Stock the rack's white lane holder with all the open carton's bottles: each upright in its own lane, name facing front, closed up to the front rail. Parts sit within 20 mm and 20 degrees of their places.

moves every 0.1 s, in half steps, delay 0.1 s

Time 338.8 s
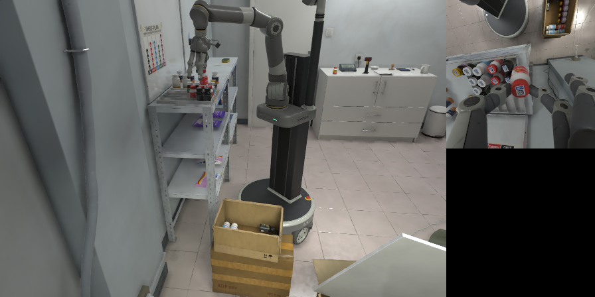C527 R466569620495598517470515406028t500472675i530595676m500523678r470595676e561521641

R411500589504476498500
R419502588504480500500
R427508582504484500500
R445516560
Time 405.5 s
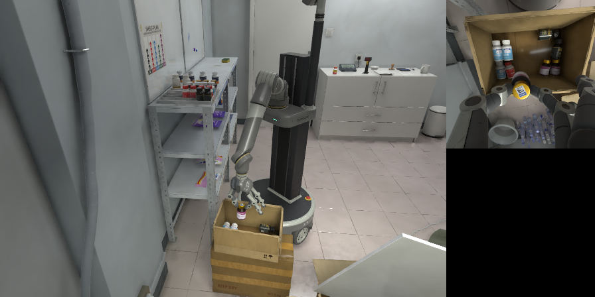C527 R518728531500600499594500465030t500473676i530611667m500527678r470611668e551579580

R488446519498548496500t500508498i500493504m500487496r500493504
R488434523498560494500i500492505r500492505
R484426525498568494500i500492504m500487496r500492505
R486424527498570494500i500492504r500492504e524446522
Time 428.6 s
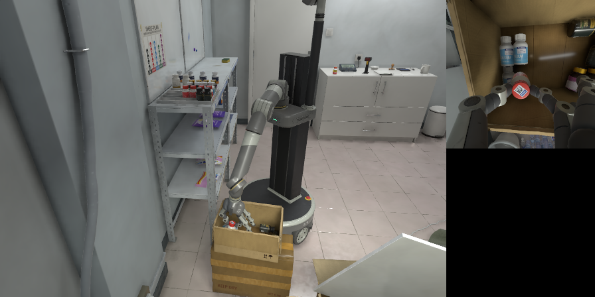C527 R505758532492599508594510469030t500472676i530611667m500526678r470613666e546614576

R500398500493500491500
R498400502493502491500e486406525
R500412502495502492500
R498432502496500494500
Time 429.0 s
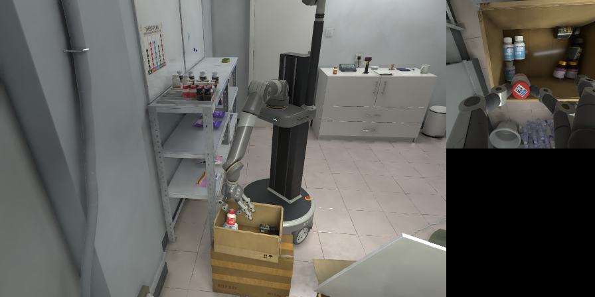C527 R505736532498600502595503468030t500472676i530610668m500526678r470610667e542591580

R498456500498500496500
hold
R500496500500500498500
hold
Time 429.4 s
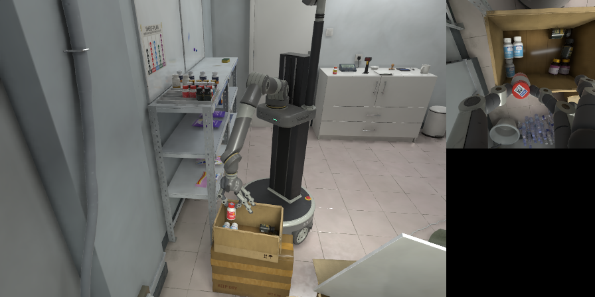C527 R505728532500600500595500468030t500472676i530610668m500526678r470610667e540582583

hold
hold
hold
R493474507500506500500t500505499i500499501m500491498r500499501
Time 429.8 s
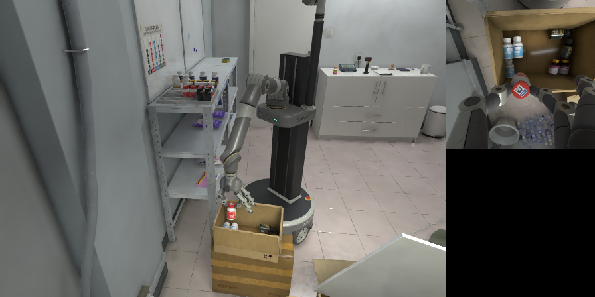C527 R505728532501600500595499468030t500472676i530610668m500526678r470610667e540582584

R487444517500512498500t500508498i500494504m500488496r500494504
R480412526500518496500i500492505m500487496r500492505
R477394532500524496500i500492505r500492505
R475380534500526496500i500492504r500492504
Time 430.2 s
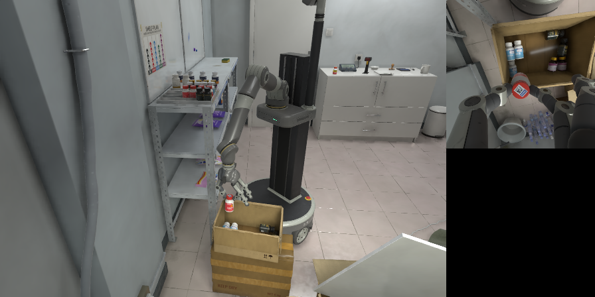C527 R502714537502600500591498458029t500473676i530604672m500525678r470605671e540573588

R475376538500526494500i500493503r500493504e514418547
R473376538502528494500r500494503
R473376536502528494500i500496502r500496502
R473374536504528494500
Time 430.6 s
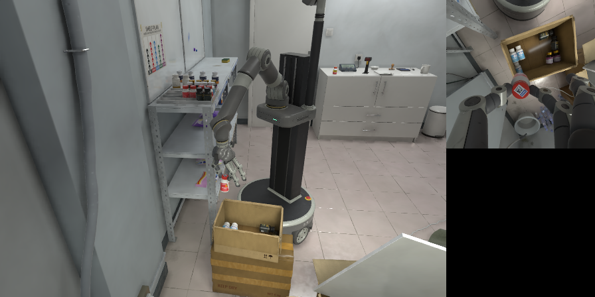C527 R496687545505600499580495440029t500473676i530597675m500525678r470597676e542555599

R473374540504532496500
R473376538506540500500
R475376536510546503500
R475374534511552507500e542462527
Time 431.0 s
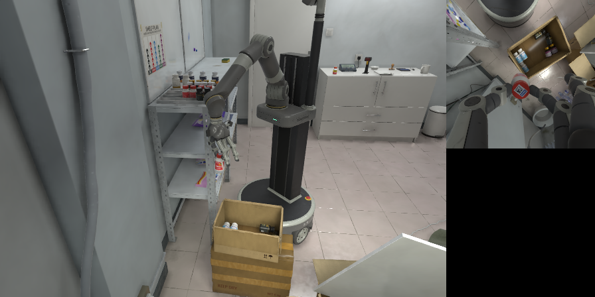C527 R490660553506600499561496421029t500473676i530595676m500525678r470596676e547541610

R475374536511558509500e544466526
R475376536511560511500e538470525
R473376536509560513500e532474525
R473376538509560513500e528478524
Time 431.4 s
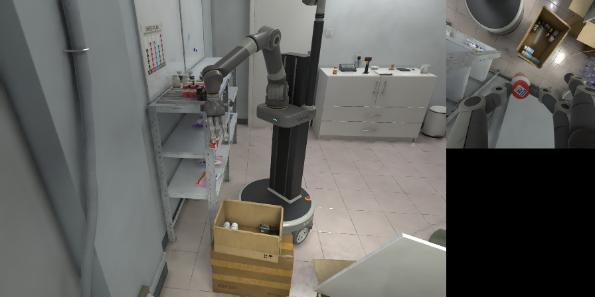C527 R485633561499600505522505403029t500473676i530595676m500525678r470596676e556532617

R473378542507562515500e522484522
R466386549505566514500e517486519
R459396557503568512500
R453410564501570512500
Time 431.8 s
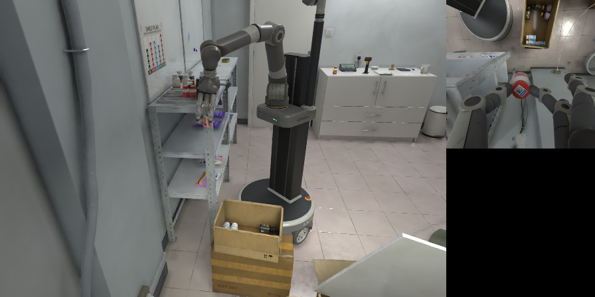C527 R478607571492599510473507404029t500473676i530595676m500525678r470596676e561528623

R450422570501572512500
R450428574499570512500
R448432576497570512500
R448438576497570512500
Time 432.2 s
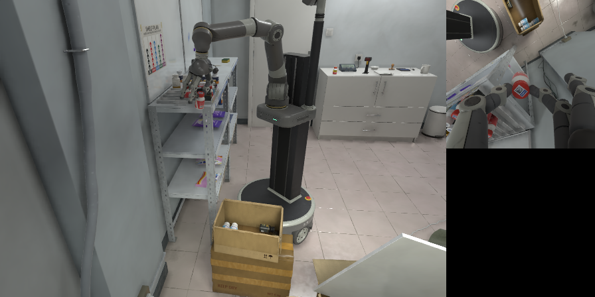C527 R467590587490599513427501431029t500473676i530595676m500525678r470596676e560526627

R448446574497570512500
R450458572497570512500
R448470574495568514500e475512490
R448476574495568514500
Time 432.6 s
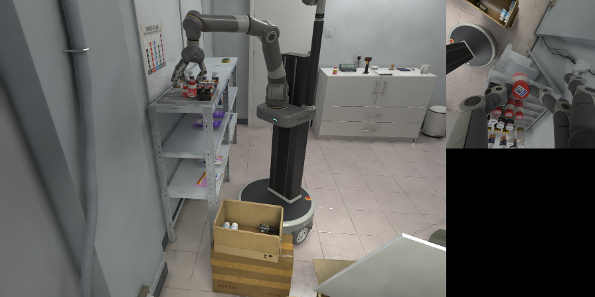C527 R456579603489598516403492479029t500473676i530595676m500525678r470596676e556527627

R448478574495568514500
R448480572495568514500
R450480572495570516500
R452480570495568516500
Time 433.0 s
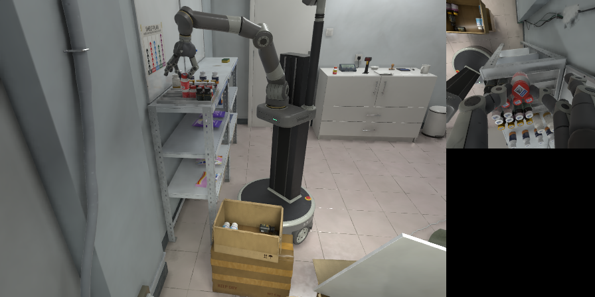C527 R444574620487598518407482532029t500473676i530595676m500525678r470596676e548531625

R454480571493568515500
R452484568493568515500
R452486568493568515500
R455490565493568517500
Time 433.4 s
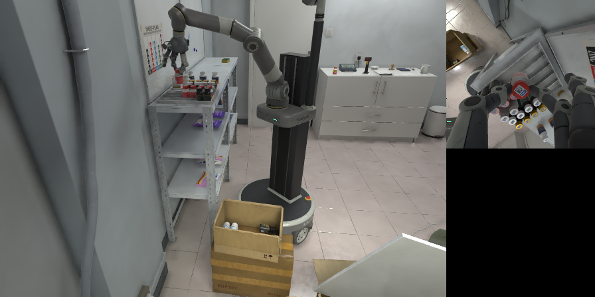C527 R434571635486597519438476575029t500473676i530595676m500525678r470596676e538536626

R459494563493568517500
R465502555493564515500e457528505
R468510548493558513500
R477512534493546511500
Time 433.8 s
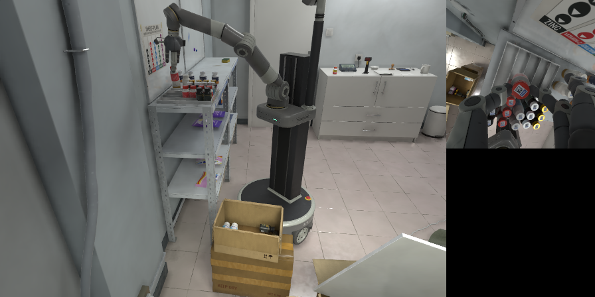C527 R426570647486597521481477595029t500473676i530595676m500525678r470596676e527542628

R486508523495534510500
R495504512
R498502504500504502500
R500500500
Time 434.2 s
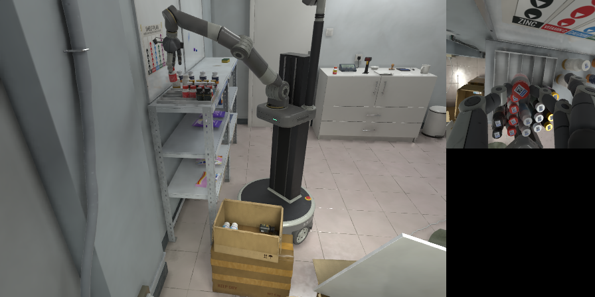C527 R422572652485597521508480598029t500473676i530595676m500525678r470596676e523545629

hold
hold
hold
hold
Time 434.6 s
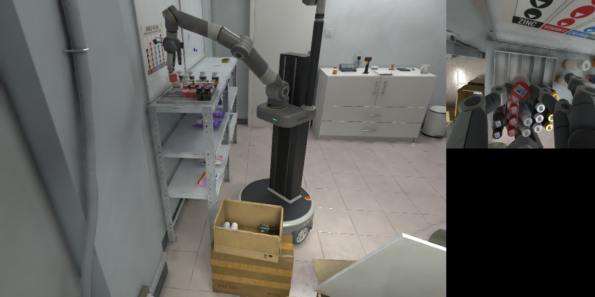C527 R422572652485597521508480598029t500473676i530595676m500525678r470596676e523545628

hold
R500524498
R500550496
R500562494
R500562496502500502500
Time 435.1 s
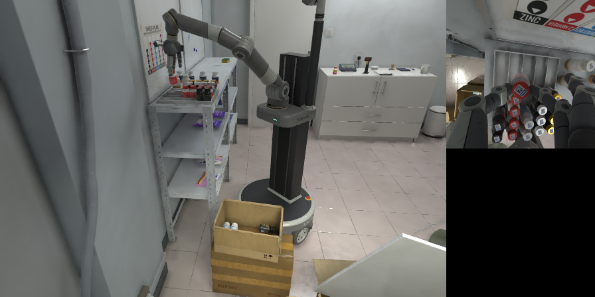C527 R422578652485597521507480598029t500473676i530595676m500525678r470596676e525545626

R502560500
R502552500
R500536500
R500522500
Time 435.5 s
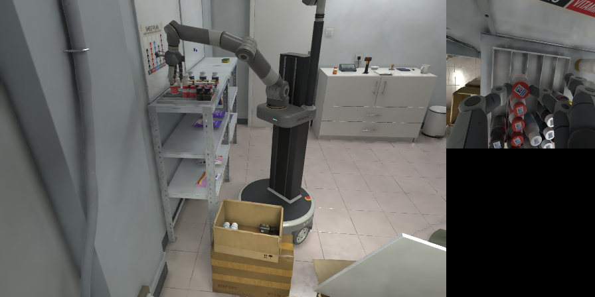C527 R422591651484596521508480598029t500473676i530595676m500525678r470596676e528546620

R501514492
R499512488498500500500e499510488
R500514494494500502500e500502496
R501516508488500503500e505488508
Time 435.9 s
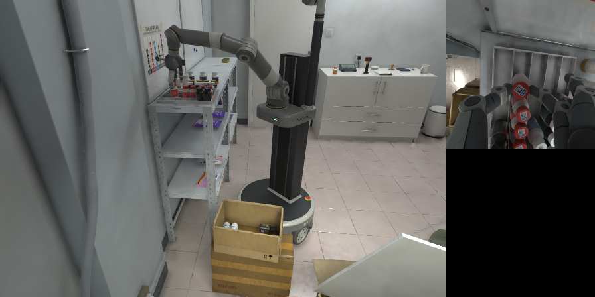C527 R422595650484596521508480598029t500473676i530595676m500525678r470596676e528547617

R506514521478500502500e508478523
R508512525474500504500
R504510520480500502500
R503506510490500501500
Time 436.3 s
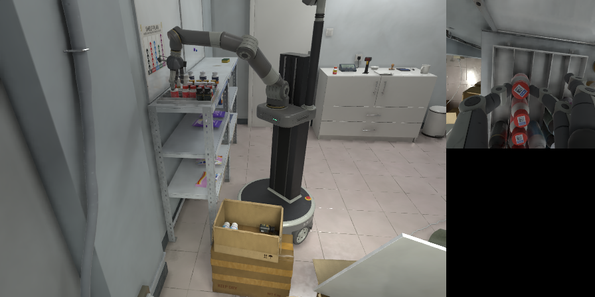C527 R423598653483598510508491599029t500473676i530595676m500525678r470596676e530543621

R502502504
hold
hold
hold
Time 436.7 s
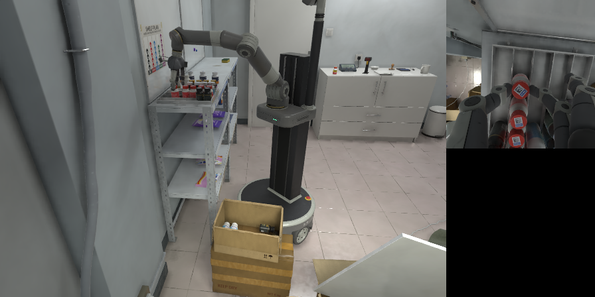C527 R424599655482598503508499600029t500473676i530595676m500525678r470596676e530542623

hold
hold
R500500500t500506498m500491497r500499500
Rt500502499m500497499
